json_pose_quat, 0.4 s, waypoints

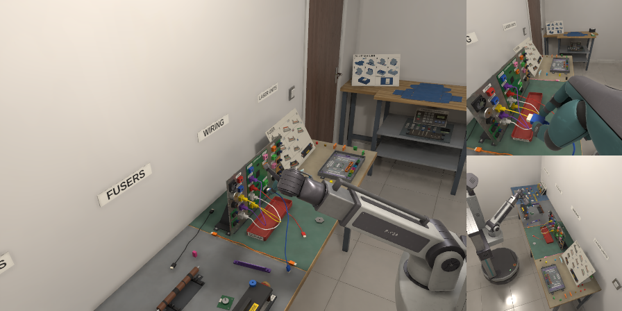R 602 7 1223, 61 -21 -76, -33 -94 -1, 0, tips 17 37 122, 16 62 122, 7 32 70, -8 29 65, -17 31 56. Base. Camera 315 1066 1964, 34 -81 -47, -94 -35 -6
{"arm": {"position": [0.602, 0.007, 1.223], "rotation": [0.056, 0.925, -0.160, 0.339], "gripper": 0.000, "thumb": [0.017, 0.037, 0.122], "index": [0.016, 0.062, 0.122], "middle": [0.007, 0.032, 0.070], "ring": [-0.008, 0.029, 0.065], "little": [-0.017, 0.031, 0.056]}, "base": [0.000, 0.000, 0.000]}

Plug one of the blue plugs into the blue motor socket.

{"arm": {"position": [0.595, -0.003, 1.282], "rotation": [0.068, 0.923, -0.177, 0.336], "thumb": [0.018, 0.052, 0.115], "index": [0.018, 0.045, 0.117], "middle": [0.007, 0.033, 0.071], "ring": [-0.008, 0.029, 0.063], "little": [-0.017, 0.031, 0.057]}}
